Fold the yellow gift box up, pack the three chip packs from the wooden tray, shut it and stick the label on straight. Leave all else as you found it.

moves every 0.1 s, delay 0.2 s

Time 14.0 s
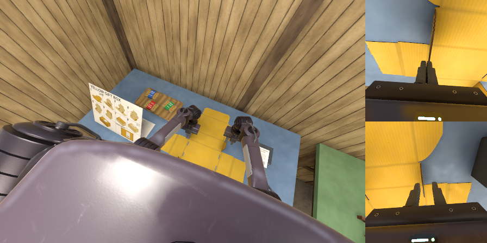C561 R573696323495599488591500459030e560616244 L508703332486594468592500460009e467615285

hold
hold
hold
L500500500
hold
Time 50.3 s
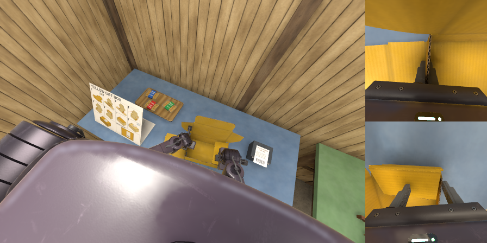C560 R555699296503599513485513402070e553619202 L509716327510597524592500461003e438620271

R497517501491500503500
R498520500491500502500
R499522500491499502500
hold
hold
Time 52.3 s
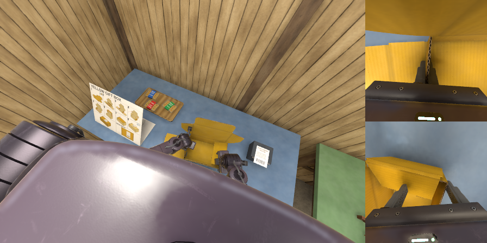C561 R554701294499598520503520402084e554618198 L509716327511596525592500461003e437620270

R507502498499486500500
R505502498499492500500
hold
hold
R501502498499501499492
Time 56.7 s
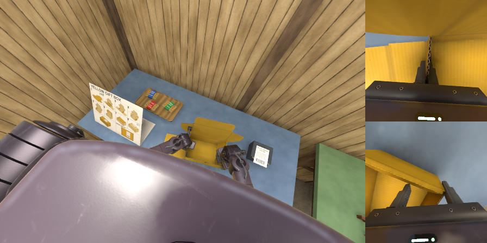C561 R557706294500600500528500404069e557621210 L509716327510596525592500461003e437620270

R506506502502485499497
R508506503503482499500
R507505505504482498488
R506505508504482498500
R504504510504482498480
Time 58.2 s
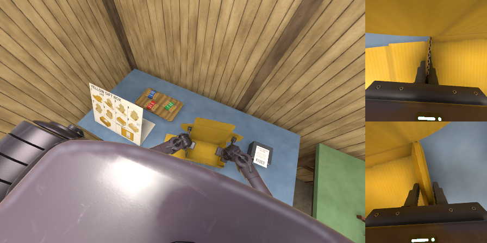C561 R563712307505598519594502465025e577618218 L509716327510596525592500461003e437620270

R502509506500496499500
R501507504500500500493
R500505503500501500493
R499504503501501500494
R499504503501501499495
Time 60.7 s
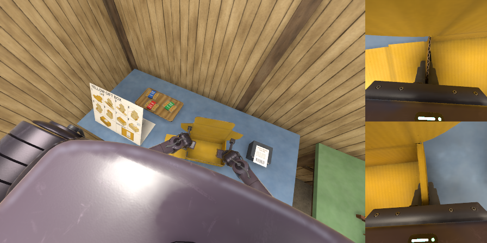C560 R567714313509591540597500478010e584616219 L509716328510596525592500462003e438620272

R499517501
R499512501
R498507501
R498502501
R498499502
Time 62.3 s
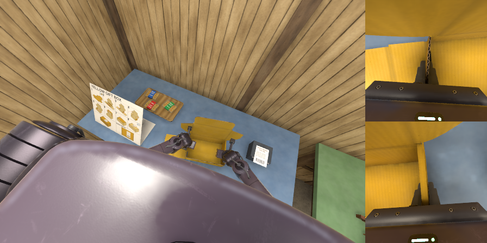C560 R567714313509591540598500478010e584616219 L509716328510596525592500462003e438620272

hold
hold
hold
hold
hold
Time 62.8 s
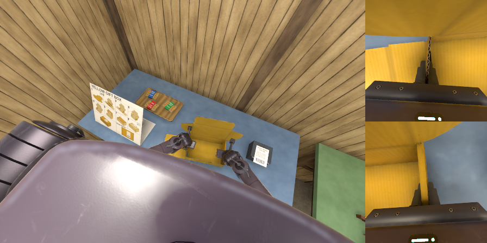C560 R567714313509591540598500478010e584616219 L509716328510596525592500462003e438620272

R499513502502500500490
R500508502
R500504502e503499501
R500500502
hold
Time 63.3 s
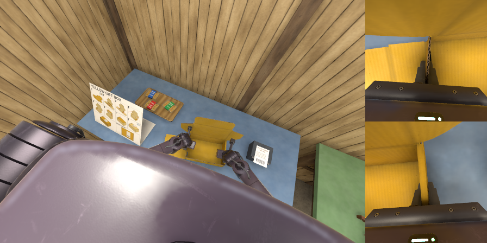C561 R566714312509591539598500478009e583615217 L509716327510596525592500462003e437620271

hold
R500500502
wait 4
R500504502503500499506
R500507502
R501511502
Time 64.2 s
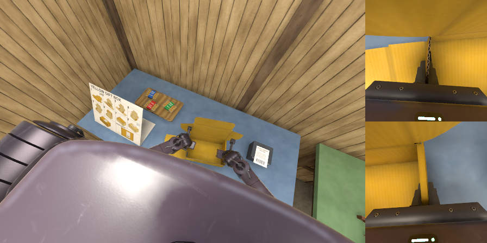C561 R566714311508592539598500479009e584615217 L509716327510596525592500462003e437620270

R501514502
R501517502
R501518502
R501518501502500500506
R501518501
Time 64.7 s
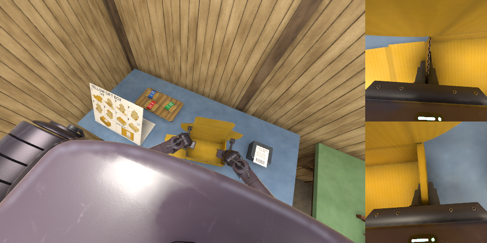C560 R567714313509591540598500479010e584615219 L509716328510596525592500462003e438620272

hold
R501517502
R501512502
R501506502
R501501502
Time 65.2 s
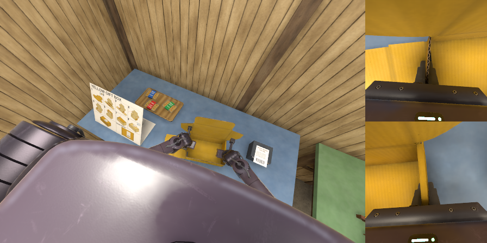C560 R567714313509592539598500479010e584615219 L509716328510596525592500462003e438620272

R500497502
R500497502
hold
hold
R500499502502500499490 L500506497498498500510
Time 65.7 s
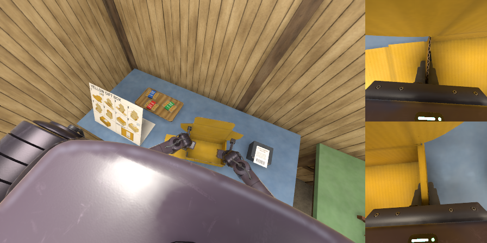C561 R566713311509591540598500479010e584615217 L509716327510596525592500462003e437620270

L501505497498495500509
L502504497498493501500
L503503498499492501515
L503502499499491500500
L504497499499492499500
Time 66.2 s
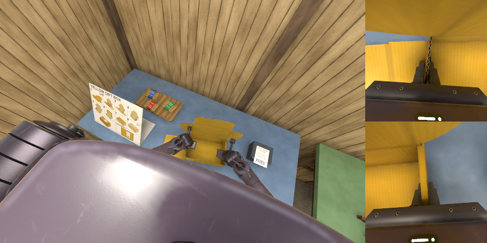C561 R567713312509591540598499480009e584615217 L509716326507597524595501470011e438620269

L502478497498495500500
R499500498 L499456495498498500500
L497447492498500500500
R500500496500501500500 L493451493497501500494
R505500484500505500500 L478475501495503498500
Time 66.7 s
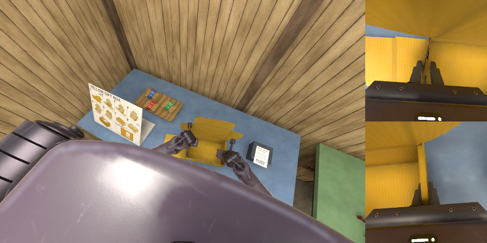C561 R566713311509591541598500479009e584615215 L510703324505597522598500479018e437620265

R511500472500509500500 L460501510492506495490
R514500465500511500500 L450513512491508494500
R513500467501510499500 L449514510491508494482
R508500480501506499500 L454513509492507494500
R502500494500502500500 L461511508493506495500e520503510
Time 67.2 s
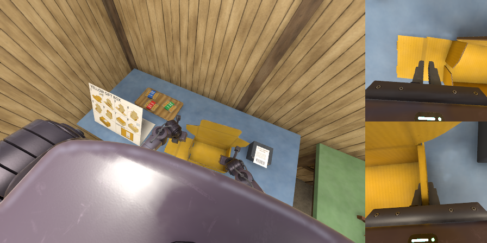C561 R571713299514591539594500466009e586613208 L492697328514599509595489470003e437620251

L472508507495504497500
L483504505497503498500
L492501501
hold
R500500498
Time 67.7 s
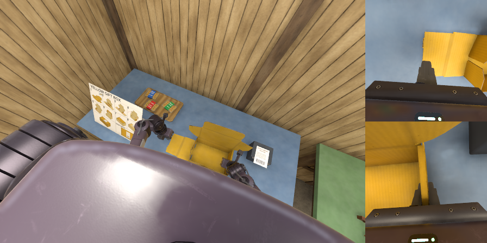C561 R572713296516591539593500462009e587612203 L477702331521598497591479464000e447621252

hold
hold
hold
L500501500
L500501501
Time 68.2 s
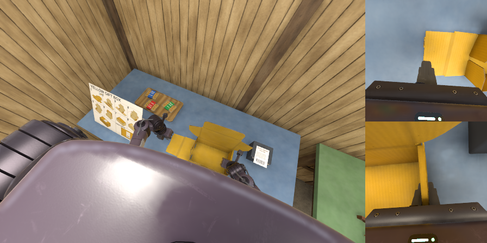C561 R572713296516591539593500462009e587612204 L477702331521598497591479464000e447621253

hold
hold
hold
R500499499501500502500 L492515505496501498500
R500499499502500504500 L486529509493502497500
R500499500503500505500 L491531507495502497500
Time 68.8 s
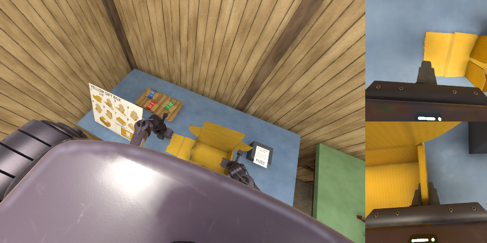C561 R572713296516591539593500462009e587612204 L477702332521598497591479464000e447621253

R500499500503500505500 L498528501498501499500
L504517496
L510502494
L517485491
L522471490501500500510
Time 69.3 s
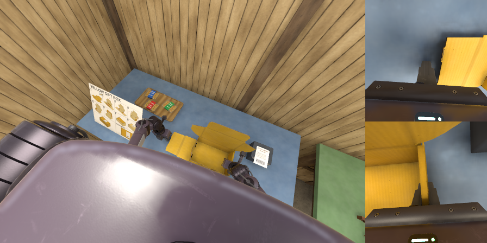C561 R573713296509590542592508462009e588611201 L475716334524596489589474463000e446621265

L525461489503499503507
L529458486505500505513
R495499502501499501500 L530461485508500507500
R494499502501499499500 L530466485510499508529
R495499502500500497500 L528473486512499508500
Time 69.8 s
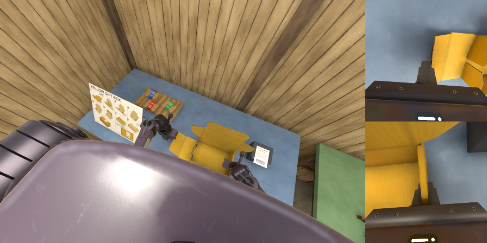C561 R574713295512591540592505462009e588611202 L486700329520598494590480463005e449621253

R496499501499500496500 L526480487514499507539
L523489488512500502500
R498500501500500499500 L521496489510500498531
L521499491509500496500
R499499500 L521500493510500495529
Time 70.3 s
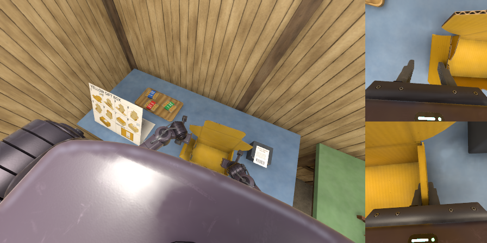C561 R573713296515591539593500463009e587612204 L500687323507598517592500462055e428618257

L523505495511500494500
L522512496512501495500
L522517498508501497500
L522520500503500499490
L519524499e524507505
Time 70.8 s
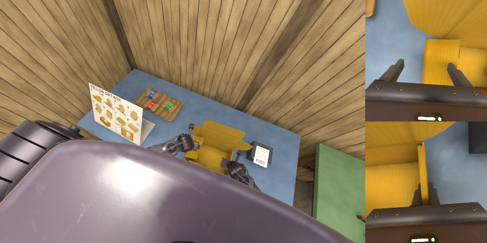C561 R572713296515591539593500462009e586612204 L513690319515592536593500462097e421614274

L514527498500500500469
L510526498
L506524499
L501514501
L498505502
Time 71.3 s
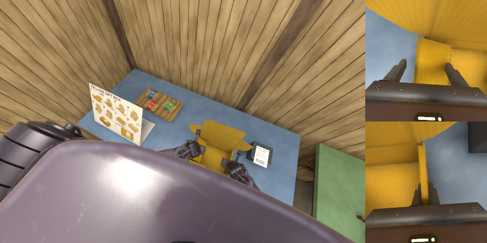C561 R572713296516591538592500462009e586613204 L522702319517591538592499462079e433618277

hold
hold
hold
hold
L497507499498500501481
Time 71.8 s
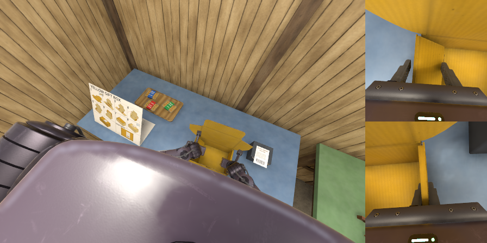C561 R572713296516591539593500462009e586612204 L523706319516591538592500462067e435618277

L496514499495500502462
L495516499492500504500
L494514499490500504460
L492511499489500504460
L491509498490500504470
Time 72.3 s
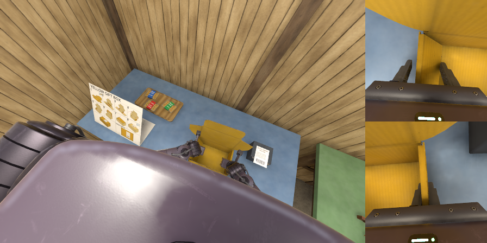C561 R572713296516591539593500462009e586612204 L522711319513594532592500462054e438619275

L494505498494500503500
hold
hold
L496503498500500501493
L496503498500500501494
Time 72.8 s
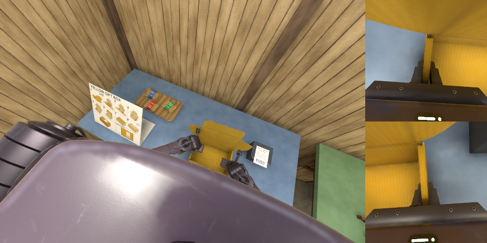C561 R572713296515591538593500463009e586612204 L520714319509598519593499462013e442620273

L498503498500501500495
L498503498500501500495
L498503498500501500495
hold
hold
hold
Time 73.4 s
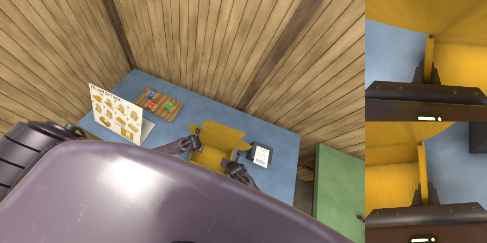C561 R572713296515591538593500463009e586612204 L519714319508598519593500462009e442620273

hold
L498501499506500497506
L499499500512499495500
L500500501515499494500
L500501501515500494506
L499504499510501496500
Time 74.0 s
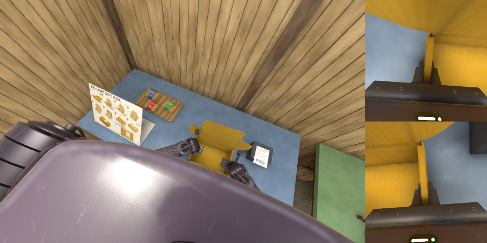C561 R572713296515591539593500463009e586612204 L519713320511595529593500464009e439619274

L499508498504501498500
L498512497
L498514497
L497516497
L497516497
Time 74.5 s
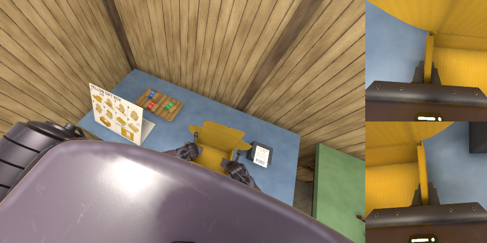C561 R572713297515591538593500463009e587612205 L520714321515591538593499464010e438619276

L497516498
hold
hold
L498515498
L498510498
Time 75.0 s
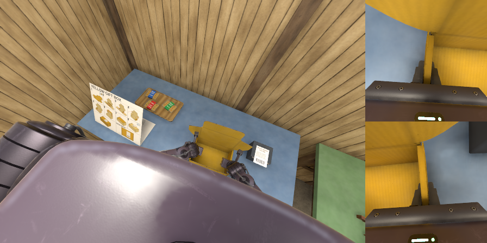C561 R573713297515591538593500463009e587613205 L520714322515592537593500464010e439619276

L498505498
L498500498
L498496498e494498504
L499496498
hold
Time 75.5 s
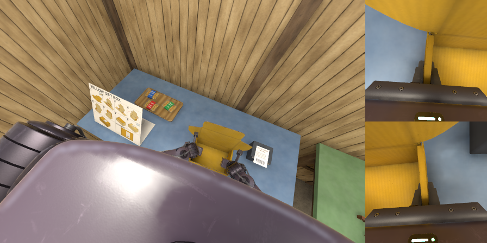C561 R572713296515591539593500464009e586612204 L519714320514592537593500464010e437619275

hold
hold
L500498498502501499510
L500498497502500499513
L500499496
L500496496501500499500
